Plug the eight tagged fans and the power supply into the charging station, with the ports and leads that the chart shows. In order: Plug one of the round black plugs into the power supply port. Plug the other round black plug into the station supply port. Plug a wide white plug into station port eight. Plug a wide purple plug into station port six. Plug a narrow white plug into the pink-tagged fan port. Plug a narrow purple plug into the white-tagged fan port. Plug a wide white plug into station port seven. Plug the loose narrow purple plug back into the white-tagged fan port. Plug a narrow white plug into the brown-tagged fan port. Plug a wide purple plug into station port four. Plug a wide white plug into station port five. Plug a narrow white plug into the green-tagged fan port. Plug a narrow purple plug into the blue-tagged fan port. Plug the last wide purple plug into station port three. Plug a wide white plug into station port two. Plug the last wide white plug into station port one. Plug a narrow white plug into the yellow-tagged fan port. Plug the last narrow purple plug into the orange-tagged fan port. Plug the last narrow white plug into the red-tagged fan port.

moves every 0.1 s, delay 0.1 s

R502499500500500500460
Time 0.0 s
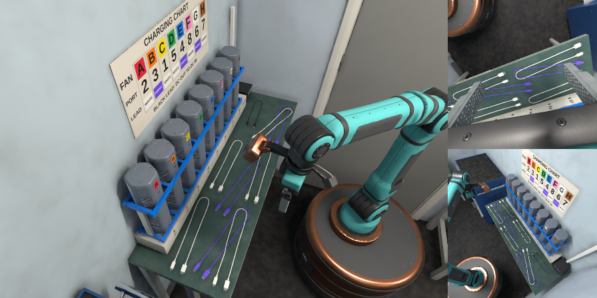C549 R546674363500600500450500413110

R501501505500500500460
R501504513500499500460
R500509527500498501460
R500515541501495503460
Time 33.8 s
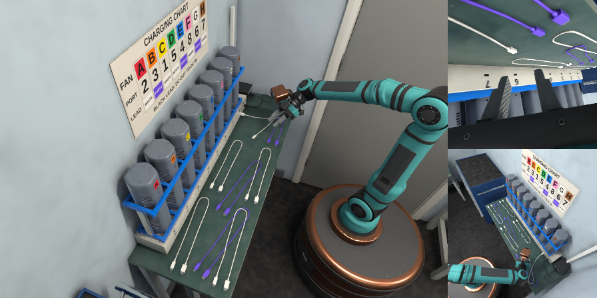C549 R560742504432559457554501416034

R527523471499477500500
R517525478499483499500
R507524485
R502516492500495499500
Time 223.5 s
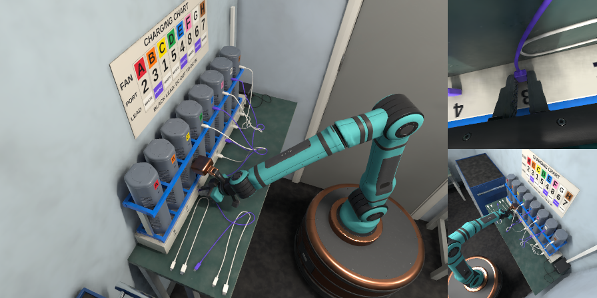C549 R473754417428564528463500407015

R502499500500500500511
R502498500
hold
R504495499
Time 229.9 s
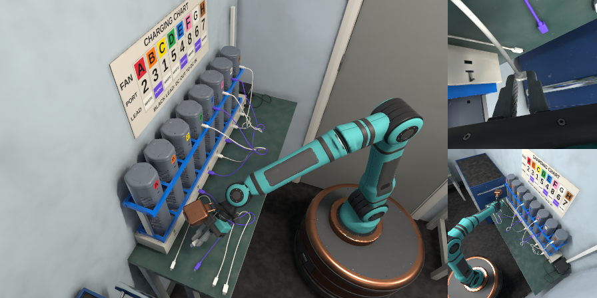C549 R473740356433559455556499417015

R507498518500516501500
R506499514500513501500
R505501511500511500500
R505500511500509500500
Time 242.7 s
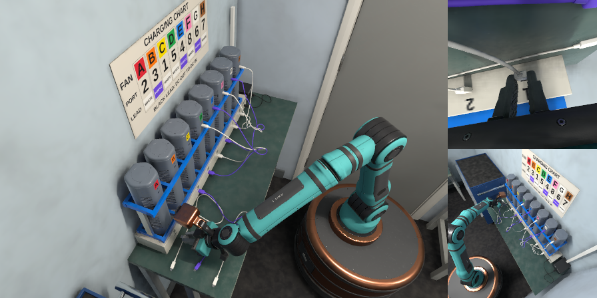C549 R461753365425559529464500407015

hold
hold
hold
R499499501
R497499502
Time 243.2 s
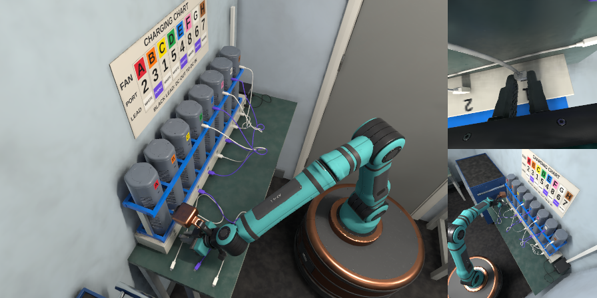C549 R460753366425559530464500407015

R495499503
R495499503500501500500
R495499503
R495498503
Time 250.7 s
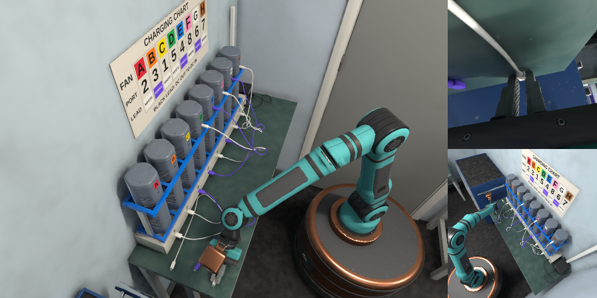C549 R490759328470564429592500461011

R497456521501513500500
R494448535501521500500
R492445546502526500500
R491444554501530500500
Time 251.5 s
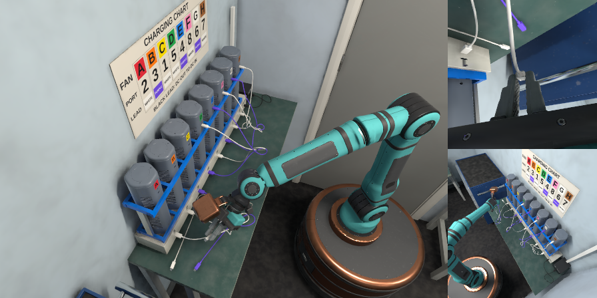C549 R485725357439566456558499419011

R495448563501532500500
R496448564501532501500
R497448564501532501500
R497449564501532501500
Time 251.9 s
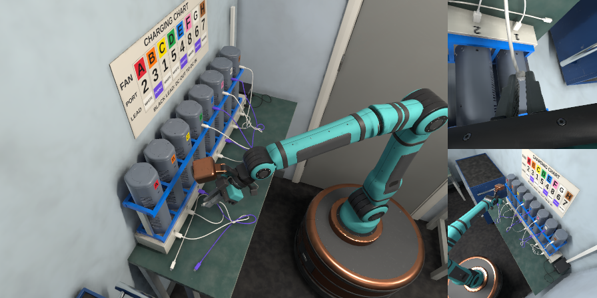C549 R483707379428566482524499403011

R498450564501532501500
R498453563502531502500
R496457560502530502500
R491465552502525502500
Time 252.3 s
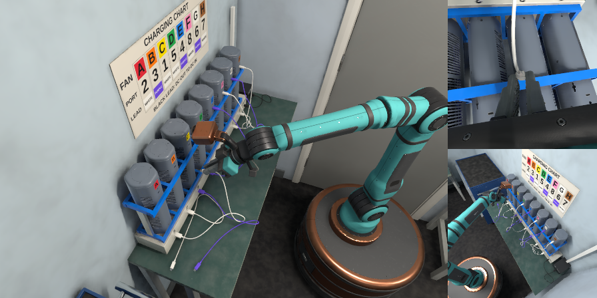C549 R482691401425566510486499401011

R486474543501520502500
R484484530501513501500
R486492518501507501500
R491497508
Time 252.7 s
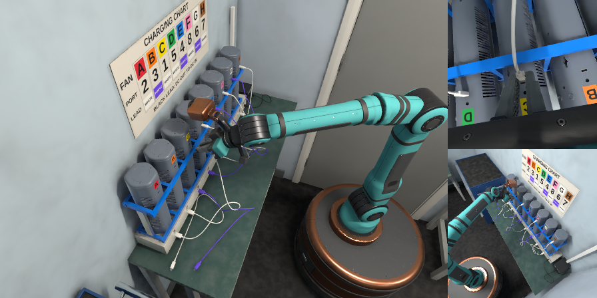C549 R477682415428564527464499407011

R497498504
hold
hold
hold
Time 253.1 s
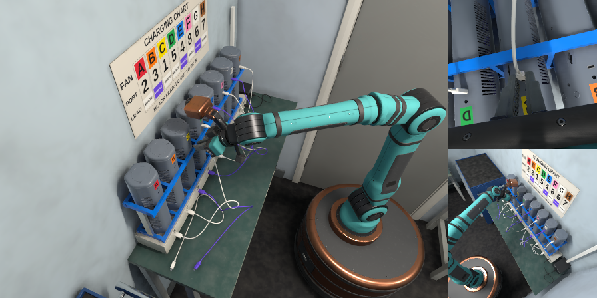C549 R475682416428564528463500407011

hold
hold
hold
hold
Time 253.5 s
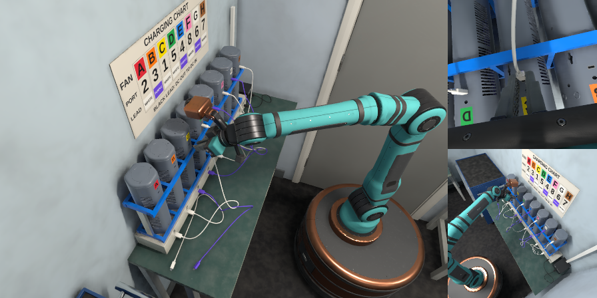C549 R475682416428564528463500407011

hold
hold
hold
hold
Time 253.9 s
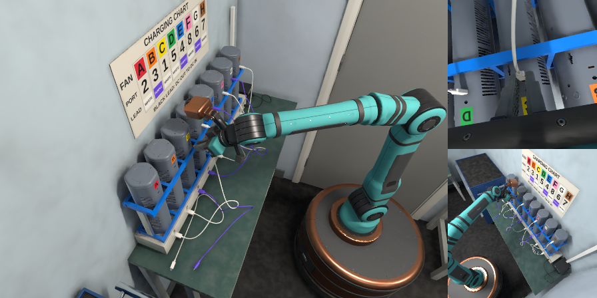C549 R475682416428564528463500407011

R499498501
R497498502
R495498503500501500500
R495499503
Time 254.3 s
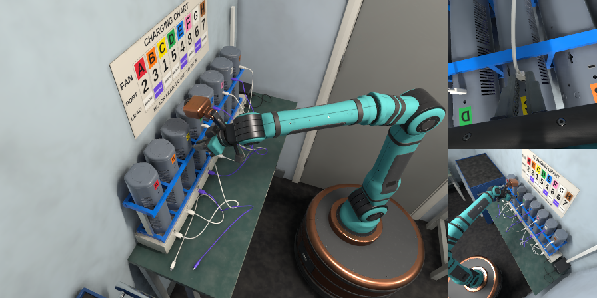C549 R473682417429564528463500407011

R495498503
R495498503500500500500
R495498503
R495498503
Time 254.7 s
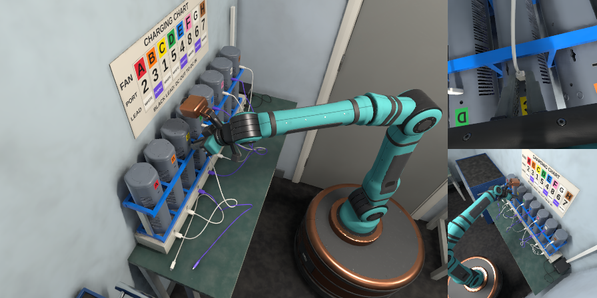C549 R471682417429564529463500407011

R495499503
R495499503
R494499503
R492499504
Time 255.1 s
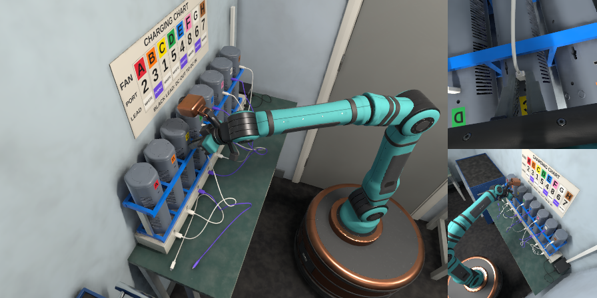C549 R470682418429565529463500407011

R492499504
R501499500500500500500
hold
hold
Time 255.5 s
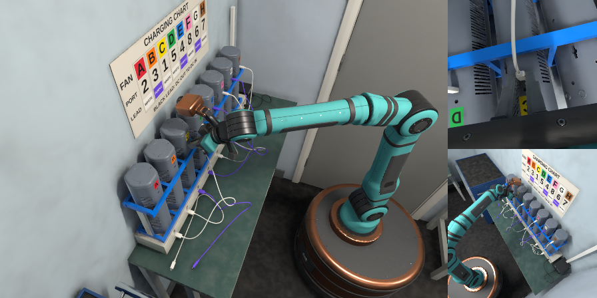C549 R469682418430565529463501407011

R501499501500500501500
R501499501
hold
hold
R502500500
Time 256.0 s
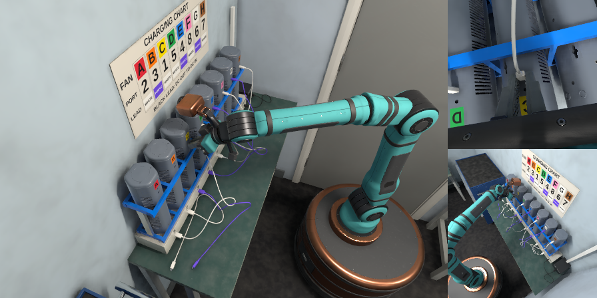C549 R469682418429564529463500407011

R504500499
hold
R503499500
hold
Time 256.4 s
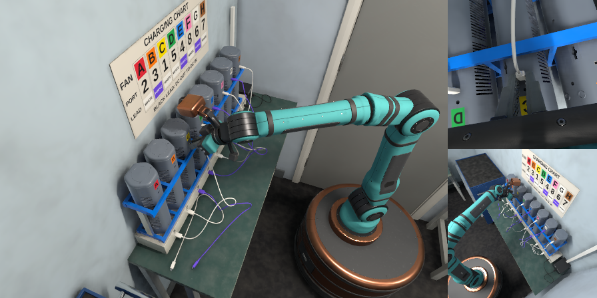C549 R470682418429564529463500407011

hold
R502499500500500500515
R502499500500500500513
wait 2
R504496500
R509491497
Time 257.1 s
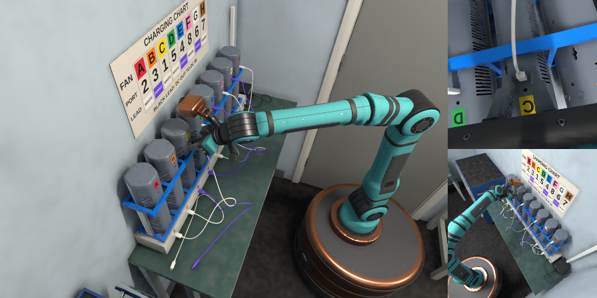C549 R470682418429564529463500407024

R518484492500499500500
R528476483500498500500
R535473471500495501500
R538476454499490501500
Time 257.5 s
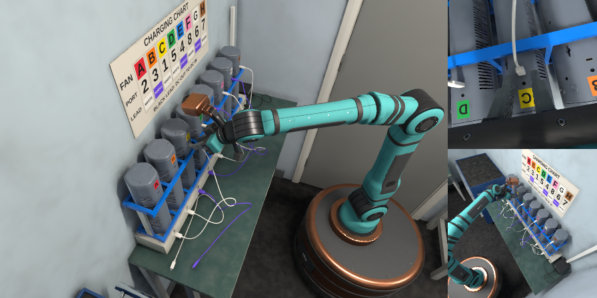C549 R476677414428564528464500407024

R535485439499484501500
R527497429499480501500
R516511426499478501500
R505524426499477501500
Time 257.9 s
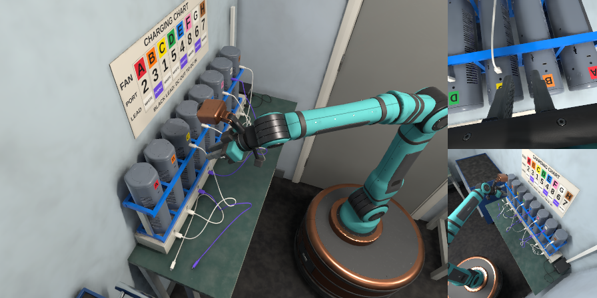C549 R487673393424563514482500402024

R497533428498477501500
R491540431498478501500
R488544435498478501500
R485550440498478501500
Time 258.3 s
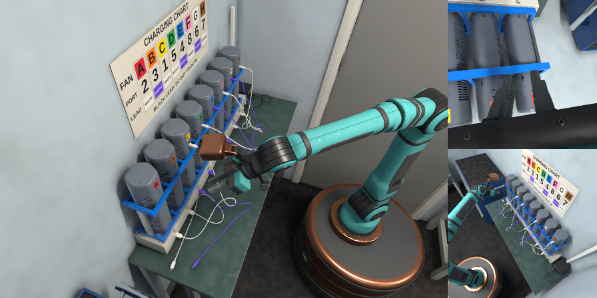C549 R487683370422562495506499400024

R485555446498478501500
R485562454498478501500
R487564465498479501500
R488564477498480501500
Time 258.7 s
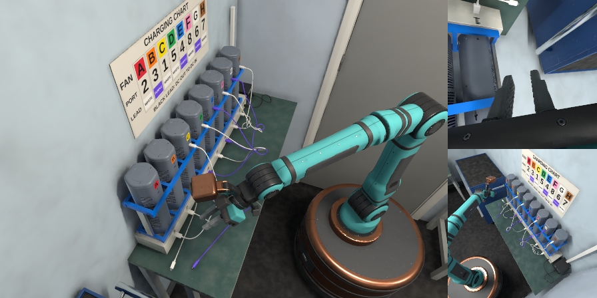C549 R481702350426562474532498405024

R490561487498482501500
R492558494498483501500
R495556500499484500500
R501551510499485500500
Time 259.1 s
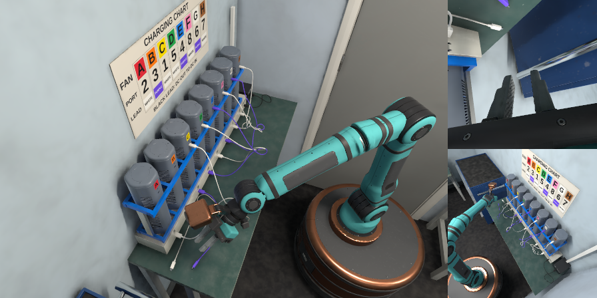C549 R477725344433560456553497415024

R505548515499486500500
R503544512499490500500
R497541503
R494533496
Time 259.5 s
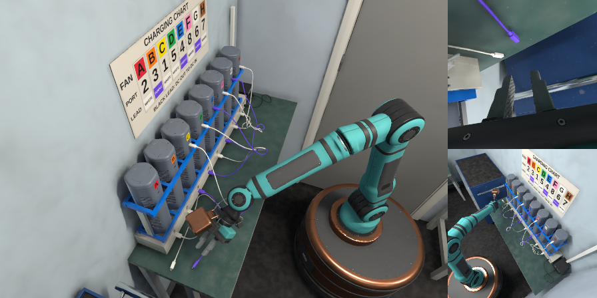C549 R477742347441560445566496425024

R495523495
R498511497
hold
hold
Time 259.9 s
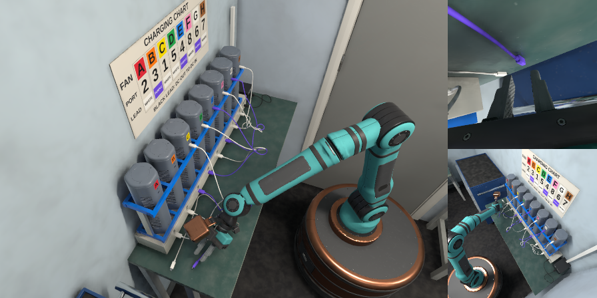C549 R475753346442560444567496426024

hold
R498505498500498502500
R495511495501497503500
R493515494501497503500
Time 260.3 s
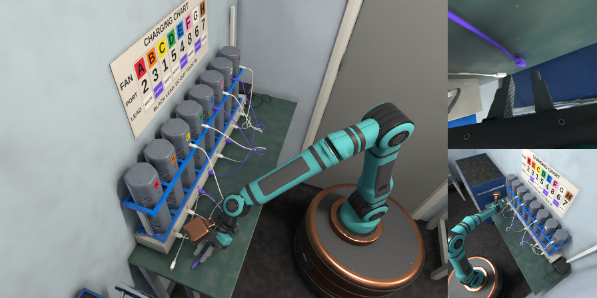C549 R474755345442559444568497427024

R493514493
R495510495500499501500
R497507496
hold
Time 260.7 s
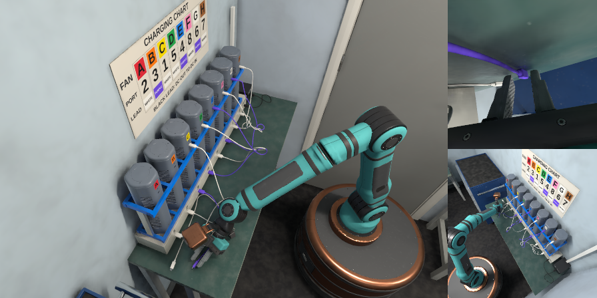C549 R472759343443559443570499428024

hold
hold
R501499500500500500493
hold
hold
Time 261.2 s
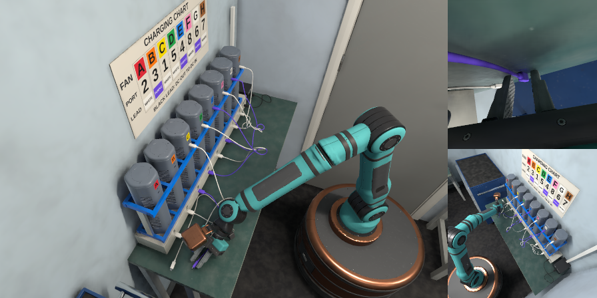C549 R472760343443559443570499428023

hold
R501499500500500500483
hold
hold
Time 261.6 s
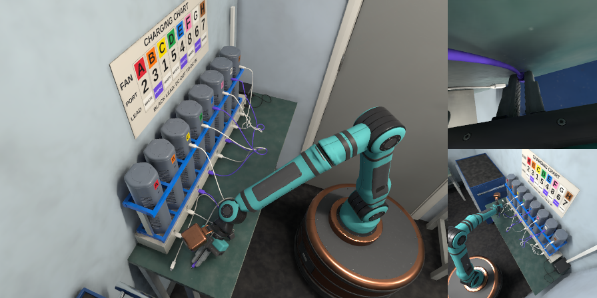C549 R472760343443559443570499428008

hold
hold
hold
hold
R501490499501501500500
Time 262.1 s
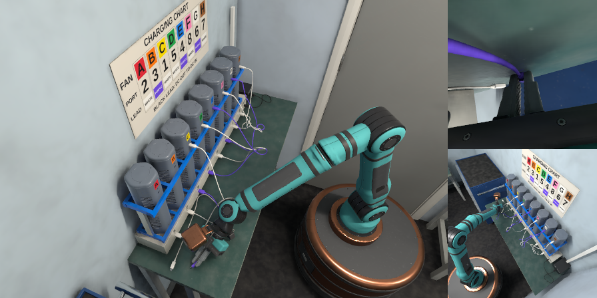C549 R472760343443559443570499428007

R502481498501503500500
R504466497502506499500
R506458497503508499500
R509456498505509500500
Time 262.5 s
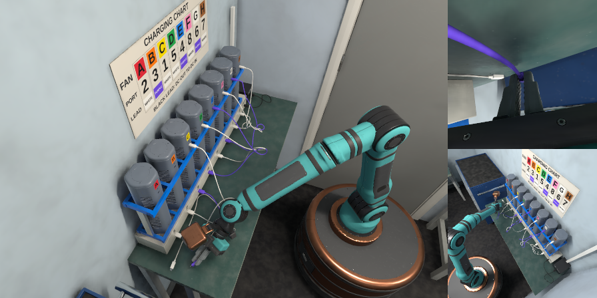C549 R472753342441560447567499425007

R510459500506510502500
R511464502506510503500
R511467502506510503500
R512471503506510503500
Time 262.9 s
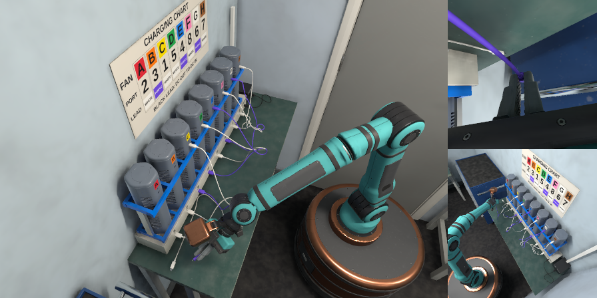C549 R475739342434563458557506418007

R512474504506510503500
R512475504506510503500
R512475506507511504500
R513474506508511504500
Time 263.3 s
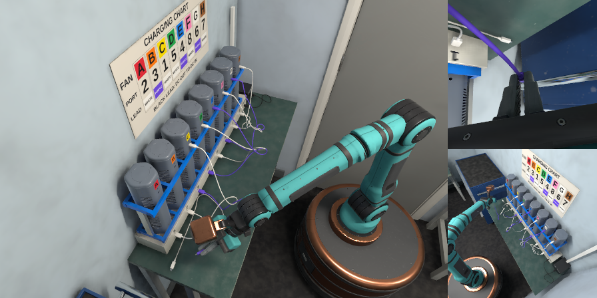C549 R480730343427563473545515412007

R515471509510513505500
R518465513514515505500
R519461517518518507500
R519457521522519507500
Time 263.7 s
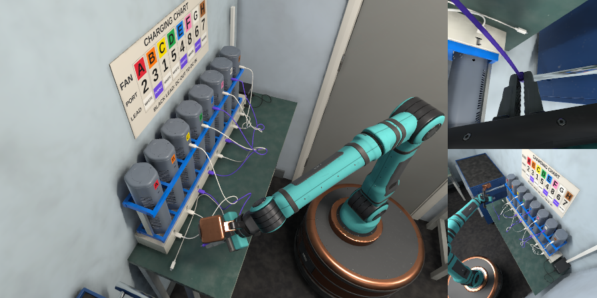C549 R485721346421561492532528409007

R518458524524519507500
R517461526526518506500
R516464528527517505500
R514465528528517504500
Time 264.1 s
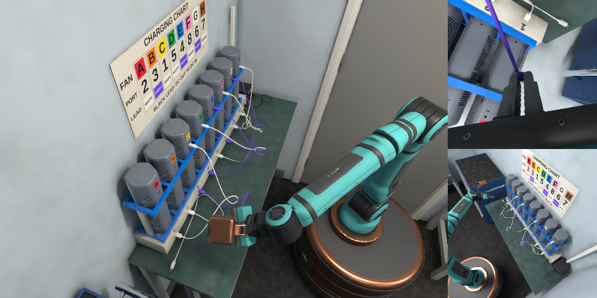C549 R491705356419550530506558419007

R512467529529516502500
R509469529529515500500
R505471531530515498500
R500472533530514497500
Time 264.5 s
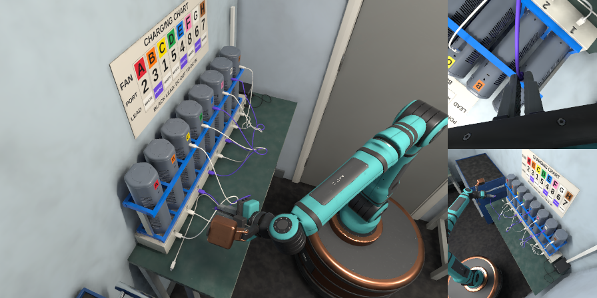C549 R494694366427534559493583444007

R493474534530513496500
R482476535530512494500
R470479537529510493500
R457484537526509492500
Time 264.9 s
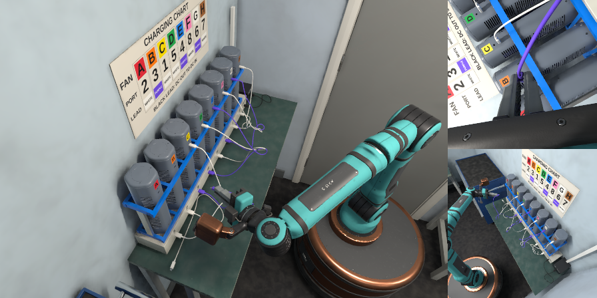C549 R491686376437516576492596473007

R450489536522507493500
R451494529515504494500
R458498522509502496500
R469500514
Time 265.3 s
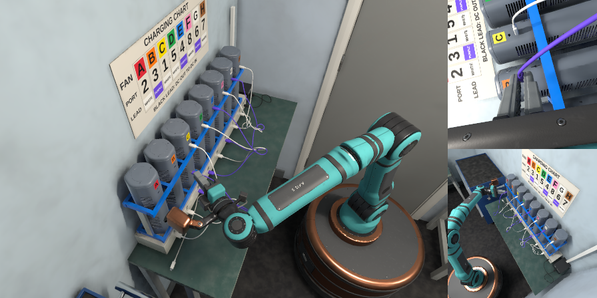C549 R472682388444501583499600499007

R479501510
R489501505
hold
R500499501
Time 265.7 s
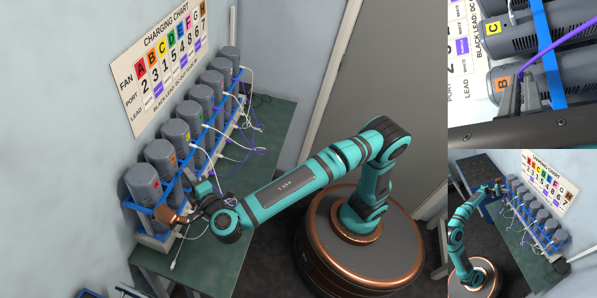C549 R466683391444500583500600500007

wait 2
R501499501
R499499502
R497499502
R495499503
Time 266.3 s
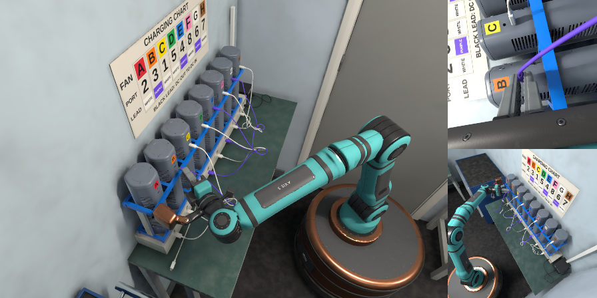C549 R465683391444500583500600500007

R495499503
R495498503
R495498503
R495498503
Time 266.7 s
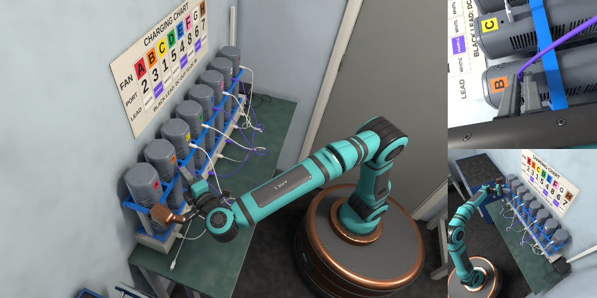C549 R463683392444500583500600500007

R495498503
R495499503
R494499503
R493499503500499500500
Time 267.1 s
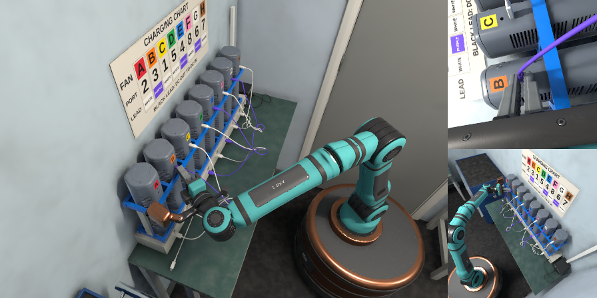C549 R461683393444500583500600500007

R492499504
R492499504
R501499500500499500500
hold
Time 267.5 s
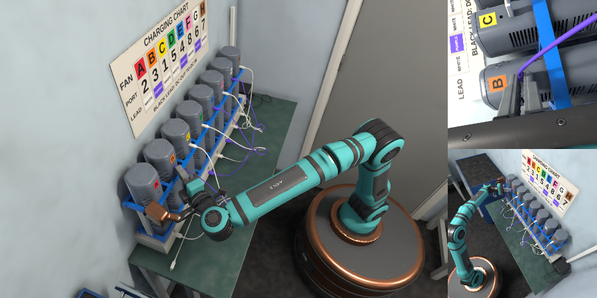C549 R460683393445500583500600500007

hold
hold
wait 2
R503500501
R504500500
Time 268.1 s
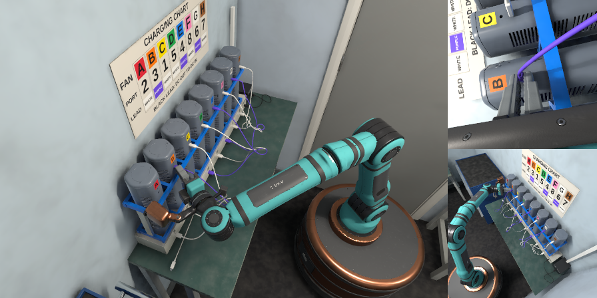C549 R460683393444500583500600500007

hold
hold
R502499500
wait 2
R502499500500500500515
R502499500500500500513
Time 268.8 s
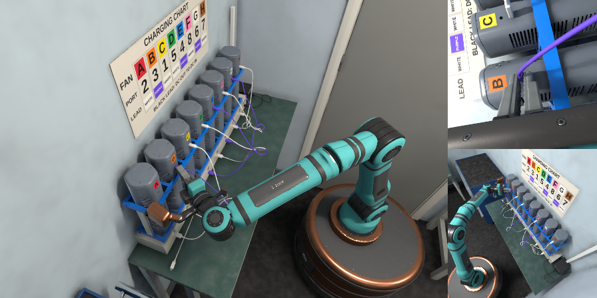C549 R461683393444500583500600500008

hold
hold
R505498496
R510498489
